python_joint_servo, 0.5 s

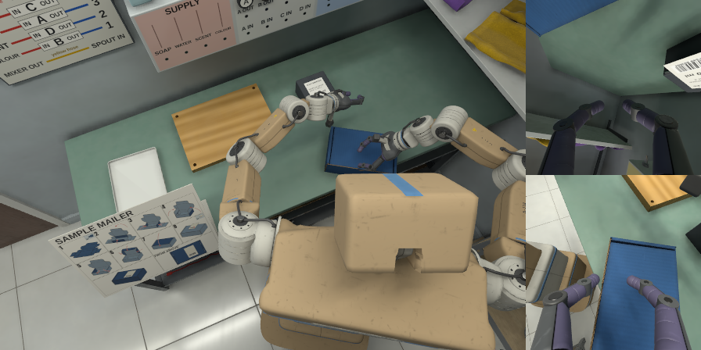R joints 82 21 -85 84 -61 10 147, 421 -24 125, -5 57 -82, 99 11 1, 40, tips 0 -29 146, 0 28 146. L joints 59 14 -49 73 -40 -32 -7, 625 30 176, 65 -52 -55, 42 85 -31, 26, tips 0 22 146, 0 -21 147. Torso joints 473. Base. Camera -106 170 1173, 36 11 -93, 18 -98 -4
right.servo_j([1.438, 0.365, -1.486, 1.468, -1.062, 0.177, 2.564])
right.gripper.move(0.040)
right.move_thumb(0.000, -0.029, 0.146)
right.move_index(0.000, 0.028, 0.146)
left.servo_j([1.036, 0.240, -0.861, 1.268, -0.698, -0.556, -0.124])
left.gripper.move(0.026)
left.move_thumb(0.000, 0.022, 0.146)
left.move_index(0.000, -0.021, 0.147)
torso.move(0.473)
base.move(0.000, 0.000, 0.000)

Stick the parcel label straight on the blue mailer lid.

right.move_index(0.000, 0.029, 0.147)
left.servo_j([0.639, 0.127, -0.729, 1.288, -0.004, -0.481, 0.079])
